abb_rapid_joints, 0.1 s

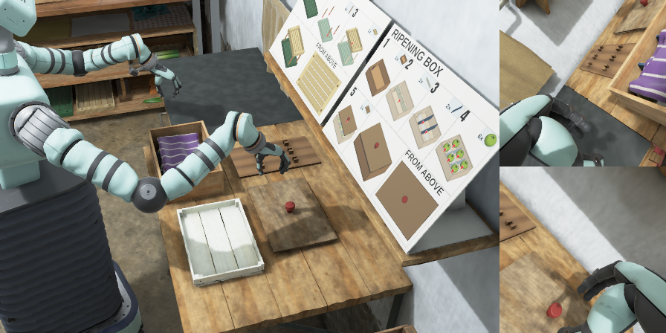R joints 42 56 -7 81 70 -95 53, 596 -466 173, 0 0 -100, 95 -31 0, 46, tips 12 10 104, 18 69 105, 3 69 106. L joints 56 35 -34 107 77 -104 63, 524 76 171, 0 1 -100, -88 48 0, 30, tips 12 -18 105, 18 -60 105, 3 -61 105. Torso joints 250. Base. Camera -80 -1440 1149, 41 66 -63, 85 -53 0
T_ROB_R: MoveAbsJ [42.1,56.3,-6.9,81.0,70.1,-94.6,53.4], vmax, fine, tool0;
T_ROB_R: g_MoveTo 45.9;
T_ROB_R: Set_thumb [12.3,10.1,104.4];
T_ROB_R: Set_index [17.8,68.6,105.4];
T_ROB_R: Set_middle [3.5,68.5,105.7];
T_ROB_L: MoveAbsJ [55.9,34.9,-34.4,107.5,76.5,-104.5,63.1], vmax, fine, tool0;
T_ROB_L: g_MoveTo 29.8;
T_ROB_L: Set_thumb [12.3,-18.1,104.6];
T_ROB_L: Set_index [17.8,-60.4,105.5];
T_ROB_L: Set_middle [3.1,-60.7,105.0];
Set_torso [250.0];
Set_base [0.0,0.0,0.0];

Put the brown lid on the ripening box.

T_ROB_R: MoveAbsJ [43.5,55.8,-7.3,78.1,69.3,-93.2,51.4], vmax, fine, tool0;
T_ROB_R: g_MoveTo 45.6;
T_ROB_R: Set_thumb [12.4,10.0,104.7];
T_ROB_R: Set_index [17.7,68.8,105.4];
T_ROB_R: Set_middle [3.5,68.6,105.6];
T_ROB_L: MoveAbsJ [55.6,34.8,-34.4,107.2,76.2,-104.1,62.7], vmax, fine, tool0;
T_ROB_L: g_MoveTo 30.2;
T_ROB_L: Set_thumb [12.2,-18.1,104.5];
T_ROB_L: Set_index [17.8,-60.3,105.4];
T_ROB_L: Set_middle [3.2,-60.7,105.0];
Set_base [-0.2,0.0,0.0];
